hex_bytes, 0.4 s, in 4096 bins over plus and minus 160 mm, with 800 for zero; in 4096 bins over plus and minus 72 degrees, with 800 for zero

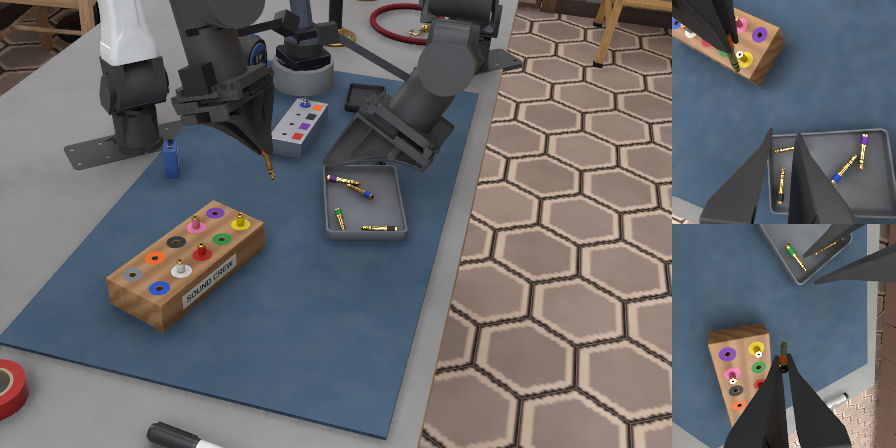R -63 452 744, 26 93 -24, 88 -33 -34, 8. L 17 486 778, -54 83 -17, 19 31 93, 21. Camera 583, 2 60 80, 100 -4 0

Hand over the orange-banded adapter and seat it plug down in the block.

3E258F83A9608697C4FFF725A888736E8468A41CC9
